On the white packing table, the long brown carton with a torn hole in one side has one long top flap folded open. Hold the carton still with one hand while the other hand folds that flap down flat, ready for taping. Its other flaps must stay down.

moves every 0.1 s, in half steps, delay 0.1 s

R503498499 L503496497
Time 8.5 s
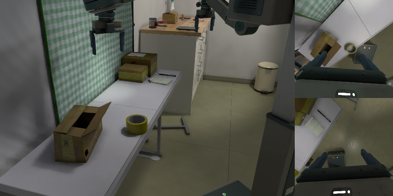C524 R589576676500600500589500546110e629555602 L458572521500600500589500546110e469509431

L497506489499496496500
L487522475495492488495
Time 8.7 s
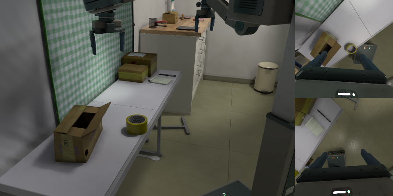C524 R590576676500600500589500546110e629555602 L458572521500600500589500546110e469509431

L474540458492484479500
L466552445490478472497
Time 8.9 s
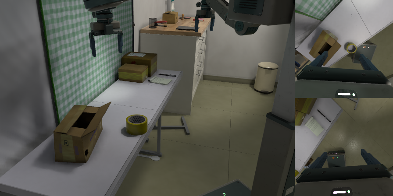C524 R590576676500600500589500546110e629555602 L457574519504600499587497549105e469508430

L457560433492472468500
L453560426492470468496
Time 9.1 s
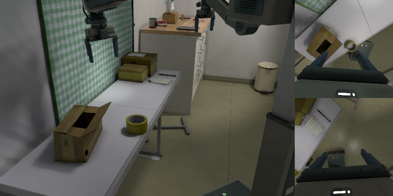C524 R589576676500600500589500546110e629555602 L453579514513599496583491555102e469508430

L450558421495468469500
L448556420497464472497
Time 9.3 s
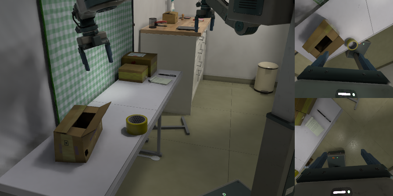C524 R589576676500600500589500546110e629555602 L449585508523597496577484562098e469508429

L444554414500462475500
L443552412501460477500
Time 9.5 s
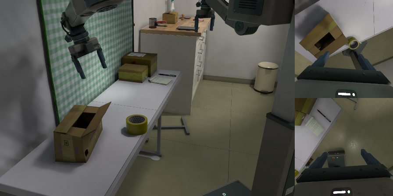C524 R589576676500600500589500546110e629555602 L446589503530595497571480568095e470507428

L438548406502458482500
L435544403502458486500
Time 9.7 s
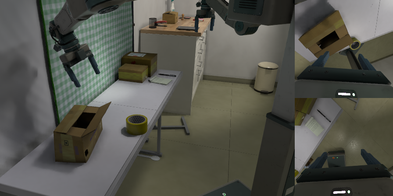C524 R589576676500600500589500546110e629555602 L439595494538592503558474577095e470508427

L434542400505458491500
L434540399506458496500
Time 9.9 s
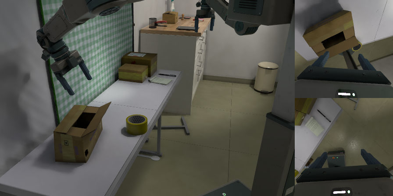C524 R589576676500600500589500546110e629555602 L433599486542590509547471583095e471509427

L437538395504458499500
L439538392504458501500
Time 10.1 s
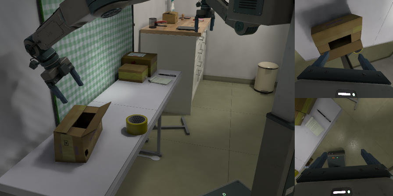C524 R589576676500600500589500546110e629555602 L427603478542590516535468588095e472510426

L446546396503460503500
L456556402504462506500
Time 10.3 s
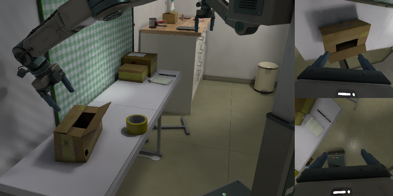C524 R589576676500600500589500546110e629555602 L422606469539589522525467591095e473512425

L475562429503470505500
L493560462501480504500
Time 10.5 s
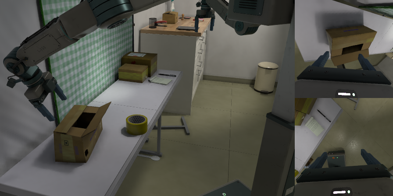C524 R589576676500600500589500546110e629555602 L418611461536589527515466593095e475517424

L506544489
L508524502499496502500
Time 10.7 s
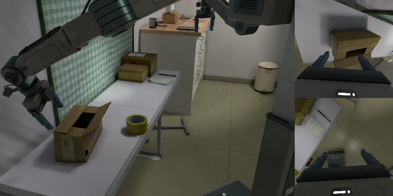C524 R589576676500600500589500546110e629555602 L417617458533590529510466593095e477522424

hold
hold
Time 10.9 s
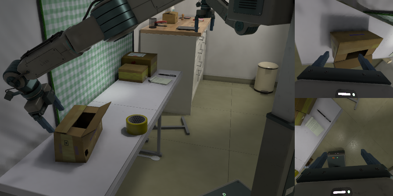C524 R589576676500600500589500546110e629555602 L418619458533590529509466594095e478525424

hold
hold
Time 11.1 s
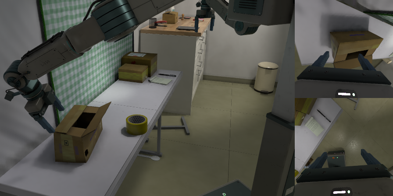C524 R589576676500600500589500546110e629555602 L418619458533590529509466594095e478526424

hold
L504494499
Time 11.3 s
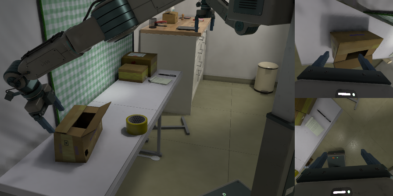C524 R589576676500600500589500546110e629555602 L418619458533590529509466594095e478526424

L507492498
hold
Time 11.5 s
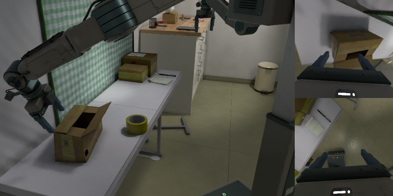C524 R589576676500600500589500546110e629555602 L418619458533590529509466594095e478526424

hold
L505494497
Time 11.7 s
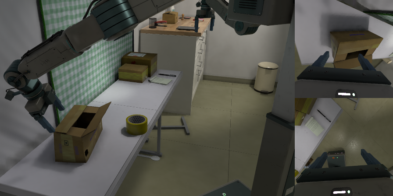C524 R589576676500600500589500546110e629555602 L418618458533590529509466594095e478525424

hold
hold
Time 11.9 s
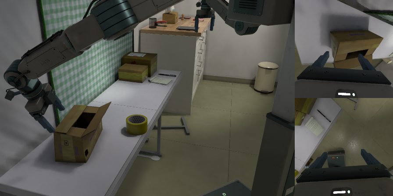C524 R589576676500600500589500546110e629555602 L418618458533590529509466594095e478524424

hold
L509514505
L513532511
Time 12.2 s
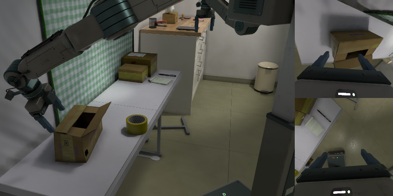C524 R589576676500600500589500546110e629555602 L418618458533590529509466594095e478524423

L520548517
L522554518
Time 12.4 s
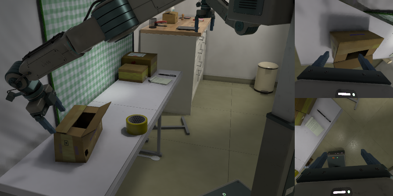C524 R589576676500600500589500546110e629555602 L418620459533590529509466594095e478527424

L522552518501500503500
L518546514501500503485
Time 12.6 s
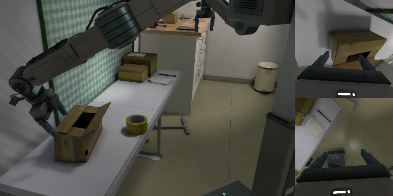C524 R589576676500600500589500546110e629555602 L420625460533590529509466594095e480531426

L515534511
L511522506
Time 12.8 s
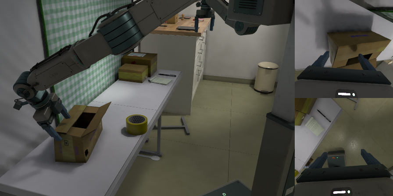C524 R589576676500600500589500546110e629555602 L422630462532590530509466593095e481535427

hold
L504502499
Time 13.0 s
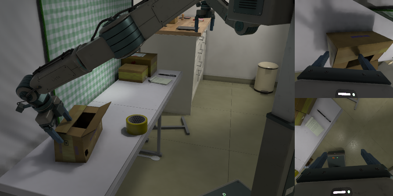C524 R589576676500600500589500546110e629555602 L422632463532590530509466593095e482538428

L505506497
hold
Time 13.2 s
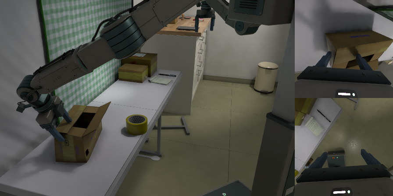C524 R590576676500600500589500546110e629555602 L423632463532590531510465593081e482538428

L505504497498498499500
hold
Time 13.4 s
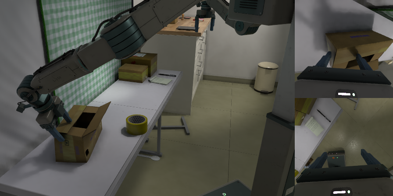C524 R590576676500600500589500546110e629555602 L423632463532590531510465593081e482538428

hold
hold
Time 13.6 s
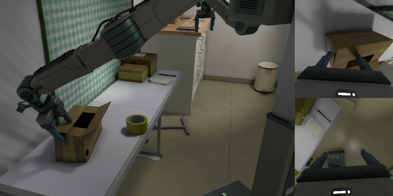C524 R590576676500600500589500546110e629555602 L423632463532590531509465593081e482538428

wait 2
R497508491503494505490 L509506511498500499500
R492518480503486509475 L512506527498502499500
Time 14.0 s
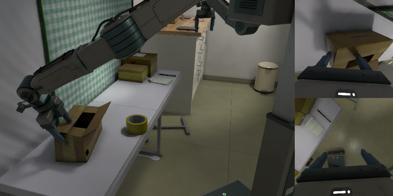C524 R590576676500600500589500546110e629555602 L423632463532590531509465593081e482538428

R485532470506480515500 L521506553498504499500
R480538464508476515466 L528506576498506499500
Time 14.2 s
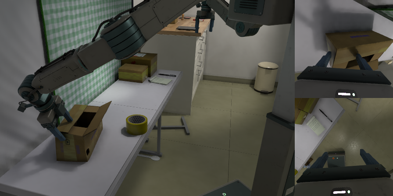C524 R589578674497600501586502550093e629557600 L423632465532590531510465593081e482538428

R476542463509474518500 L535506598497510501500
R475544460509472518486 L539506614497510501500
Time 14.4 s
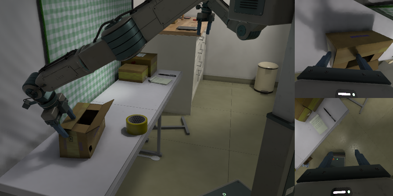C524 R587582671492600503582505556070e630561597 L425632472533590530511465593081e482539429

R475544460508472520500 L542506621498510499500
R475544460506472519486 L545506626498510499500
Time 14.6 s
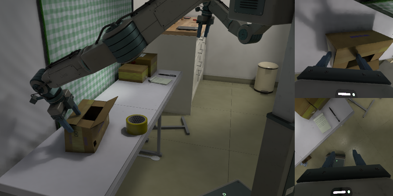C524 R585585668487599505577507563056e631565593 L428632481533590529514465593080e483541430

R475544460506472519500 L547506627498510499500
R474544462509472518486 L548506629498510499500
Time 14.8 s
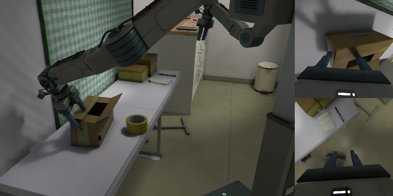C524 R583589665481598506571510569042e632568589 L431632492534590528517465592080e483545433

R474544462509472518500 L549506627498510499500
R473542460508472520485 L551506626498508499500
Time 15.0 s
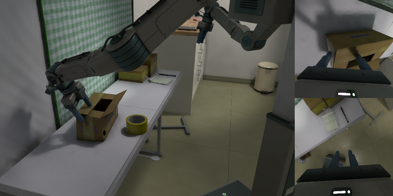C524 R581592662477597506566511574028e634572585 L434632499535590527519465592080e484549437

R473542460508472520500 L551506626497508501500
R473542460508472520487 L554506625497508501500
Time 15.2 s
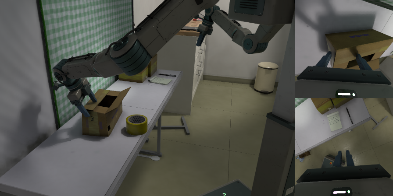C524 R578597658469595506558513581013e635575581 L439632513536590526522465591080e486554443

R474542462508472520500 L556506626497508501500
R474542462506472519500 L556506624498508499500
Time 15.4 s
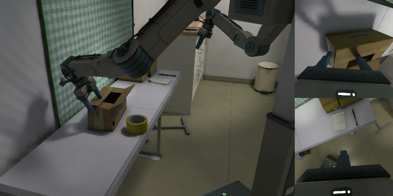C524 R576600655464593506550514585000e636577577 L443632523536590525524465590080e488559449

R473542462506472519500 L559506622
R471542461507472517500 L561506621496506501500
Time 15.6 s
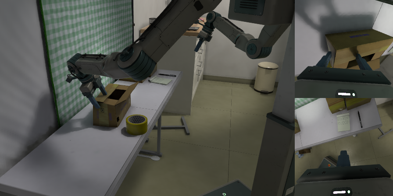C524 R574604651458591504542515590000e637579573 L447632533537590525526464590080e490563456

R471542461509472518500 L564506620496506501500
R471542461508472520500 L566506618497506501500
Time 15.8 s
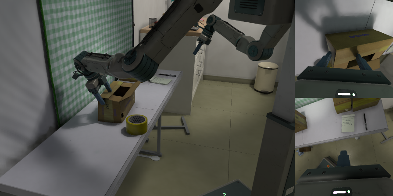C524 R571608648454589503534515593000e638581570 L452632543537590524527465590080e492567464

R470540463508472520500 L569506617498506499500
R468540462508472520500 L572506616
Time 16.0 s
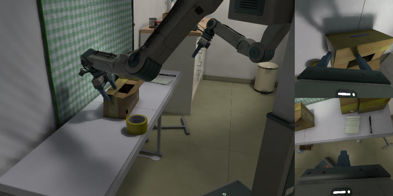C524 R569611645449586501525514596000e639582567 L456632553537590524529465589080e495570472

R468540464508472520500 L574506615498504499500
R468542462508472520500 L577506611497504501500
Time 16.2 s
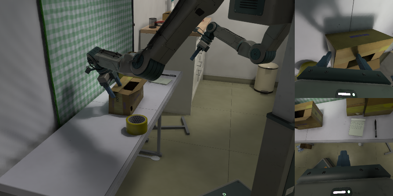C524 R566615642444583499516513598000e639583565 L462632563538590523530465589080e499573480

R468538464508472520500 L580506608
R466540464509472518500 L583506607
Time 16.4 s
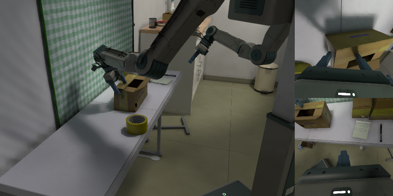C524 R563618639440580496507511599000e639584563 L468632572538590523531464588080e503575487

R462538467509472518500 L585506606496502499500
R460538468509472518500 L587506602
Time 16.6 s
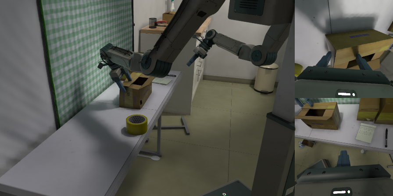C524 R560622636436577493499509600000e639585561 L474632581538590523531465588080e507576495

R457536469506472519500 L583506592
R459534472506472519500 L575506579497502501500
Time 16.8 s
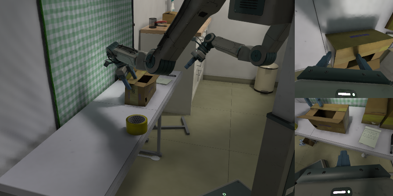C524 R556625633433573489490506599000e638585560 L481632590539590522532465588080e511577503

R461528477507476517500 L562506560
R468522483506480513500 L547506543
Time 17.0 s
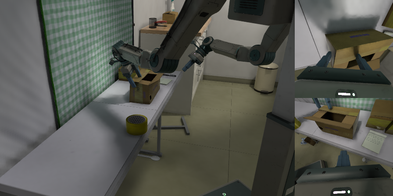C524 R553628631430570485482503598000e637584561 L487632596538590522532465588080e515577508

R480512489504488508500 L530506524
R489504494 L518506510
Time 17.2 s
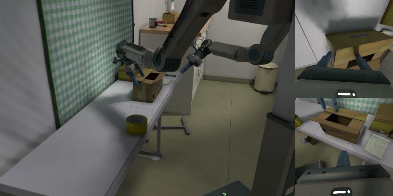C524 R550630629429568482476501597000e636584561 L490632600538590522532465588080e518577512

hold
hold
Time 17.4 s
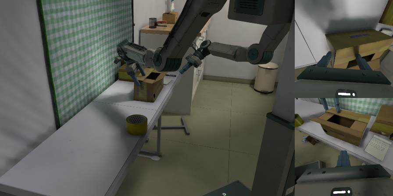C524 R549630629428567481475500597000e635583562 L491632601538590522532465588080e519577513

R502498501
hold
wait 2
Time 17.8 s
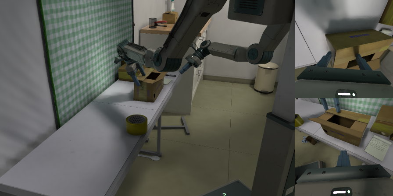C524 R549630629428567481475500597000e635583562 L491632601538590522532465588080e519577513

R504498501
hold
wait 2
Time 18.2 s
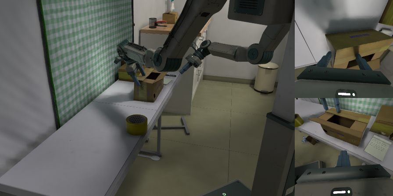C524 R549630629428567481475500597000e635583562 L491632601538590522532465588080e519577513

R481504500500496500500
R459510503500492500500
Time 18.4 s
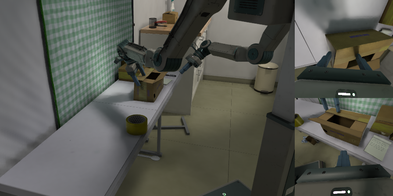C524 R549630629428567481475500597000e635583562 L491632601538590522532465588080e519577513

R434516504499490502500
R423518502500488500500
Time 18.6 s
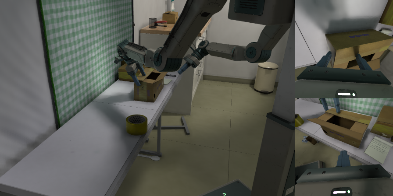C524 R545631629429567479472500596000e633582564 L491632601538590522532465588080e519577513

R425510499500490500500
R434498495
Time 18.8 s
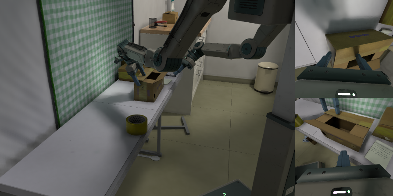C524 R539633629429567477469500595000e628579568 L491632601538590522532465588080e519577513

R455478496
R473460498
